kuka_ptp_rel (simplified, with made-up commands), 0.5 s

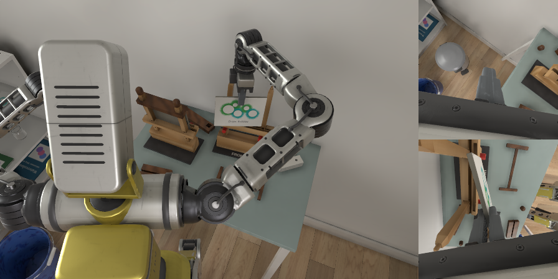R joints 124 54 -117 88 -65 98 121, 444 -319 300, -12 4 -99, -99 0 12, 5. L joints 68 57 -51 119 -116 96 51, 478 250 266, 49 0 -87, 0 -100 0, 0. Torso joints 393. Base. Camera -237 -212 1006, 59 0 -80, -2 -100 -1

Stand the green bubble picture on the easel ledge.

R: PTP_REL {A1 -5.49, A2 -4.73, A3 -1.90, A4 -14.63, A5 0.28, A6 -0.63, A7 5.25}
R: GRIP(0.3)
L: PTP_REL {A1 0.02, A2 0.03, A3 0.03, A4 0.11, A5 0.02, A6 0.04, A7 0.07}
